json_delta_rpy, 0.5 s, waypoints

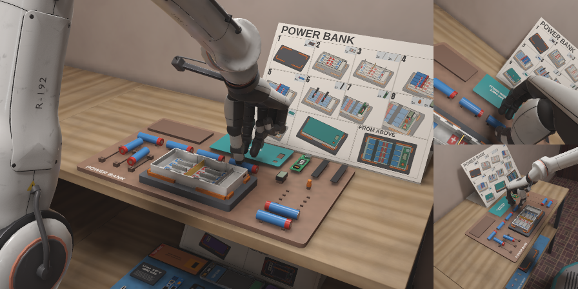R 643 -109 56, 0 -1 -100, 99 -16 0, 24, tips 21 44 176, 33 89 178, 9 89 178, -14 57 93, -31 56 84. Camera -298 -366 527, 86 29 -43, 34 -94 4

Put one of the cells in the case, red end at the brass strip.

{"arm": {"position": {"x": -0.7, "y": 0.5, "z": -25.4}, "rotation": {"roll": 0.0, "pitch": -0.1, "yaw": 0.0}, "thumb": {"thumb_x": 0.1, "thumb_y": -0.3, "thumb_z": 0.0}, "index": {"index_x": 0.0, "index_y": 0.1, "index_z": 0.0}, "middle": {"middle_x": 0.0, "middle_y": 0.1, "middle_z": 0.0}, "ring": {"ring_x": 0.0, "ring_y": 0.1, "ring_z": 0.2}, "little": {"little_x": 0.4, "little_y": -0.1, "little_z": 0.2}}}
